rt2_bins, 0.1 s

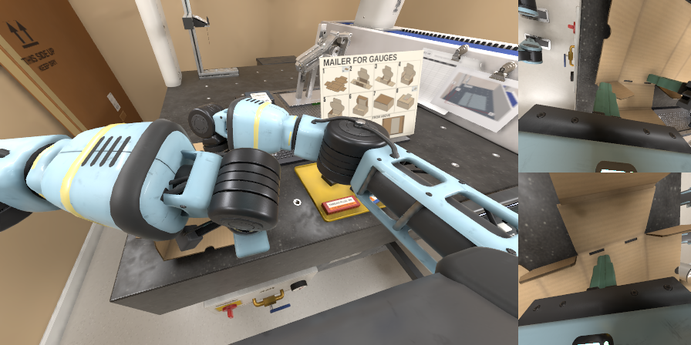R 528 -25 3, -34 -13 -93, -94 3 34, 0. L 377 -35 56, 27 1 -96, 96 -2 27, 0. Base. Head -14 46. Camera 206 -21 403, 68 -17 -72, -25 -97 0

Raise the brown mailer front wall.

0 128 128 128 128 128 128 254 128 134 123 128 121 128 185 128 128 128 128 128
